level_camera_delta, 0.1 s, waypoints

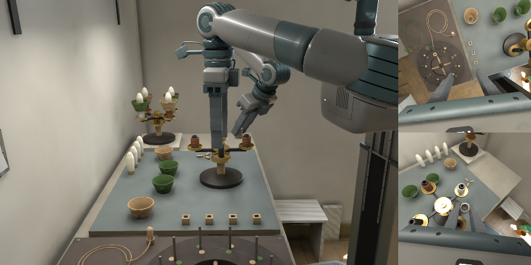R 126 378 1154, -36 82 45, 78 -1 63, 28. L 39 270 773, 0 100 0, 20 0 98, 70. Base. Camera 564, -1 31 95, 100 3 0

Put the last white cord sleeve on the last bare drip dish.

R451451407499477500497 L499500500500499501500 B500500500
